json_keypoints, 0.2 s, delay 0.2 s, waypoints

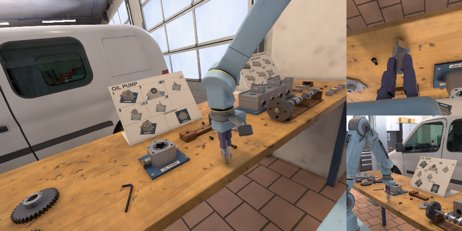R 414 121 78, 0 0 -100, 0 100 0, 12. Base. Camera 109 434 351, 83 -43 -35, -50 -85 -16
{"arm": {"points": [414.3, 121.6, 197.7, 414.2, 105.3, 77.7, 414.2, 137.2, 77.6]}, "base": [0.0, 0.0, 0.000]}

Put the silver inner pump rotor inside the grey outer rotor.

{"arm": {"points": [438.0, 142.3, 227.7, 438.1, 131.7, 107.7, 438.2, 152.2, 107.6]}, "base": [0.0, -0.5, 0.000]}
